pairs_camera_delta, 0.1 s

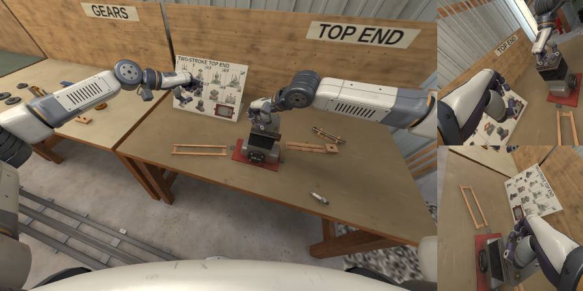R 142 -77 603, 0 64 77, -57 -63 53, 1, tips 17 35 105, 19 57 108, 7 44 63, -10 42 56, -22 42 51. L -85 -179 588, 45 38 81, -77 62 14, 10, tips 18 -29 106, 18 -65 108, 6 -44 74, -10 -40 66, -21 -39 59. Base. Head 0 50. Camera 630, 0 -64 -77

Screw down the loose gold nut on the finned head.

R: position x=+0 y=+2 z=-1 rotation rx=+0.0 ry=+15.3 rz=+18.5 grip=-1 thumb thumb_x=+2 thumb_y=+4 thumb_z=-2 index index_x=+1 index_y=-8 index_z=-4 middle middle_x=+0 middle_y=+0 middle_z=+0 ring ring_x=+0 ring_y=+0 ring_z=+0 little little_x=+0 little_y=+0 little_z=+0 | L: position x=+0 y=+0 z=-1 rotation rx=+0.1 ry=+0.0 rz=+0.0 grip=+1 thumb thumb_x=+0 thumb_y=+0 thumb_z=+0 middle middle_x=-1 middle_y=+0 middle_z=+0 ring ring_x=+0 ring_y=+0 ring_z=+0 little little_x=+0 little_y=+0 little_z=+0 | base forward=+0 left=+0 turn_left=+0.0 | head pan=-0.1 tilt=+0.0
